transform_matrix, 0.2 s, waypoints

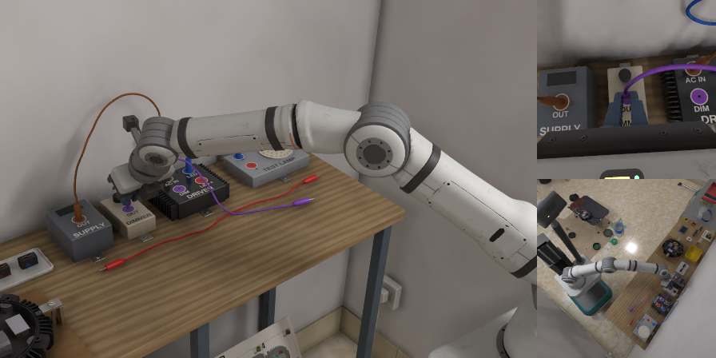R 697 505 69, 57 7 -82, 12 -99 -1, 11. Camera -402 916 850, 70 -47 -54, -54 -84 4
matrix: 0.814 0.118 0.568 0.697 0.093 -0.993 0.074 0.505 0.573 -0.007 -0.819 0.069; gripper: 0.011

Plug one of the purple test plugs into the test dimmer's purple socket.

matrix: 0.814 0.118 0.568 0.698 0.094 -0.993 0.071 0.504 0.573 -0.005 -0.820 0.066; gripper: 0.000
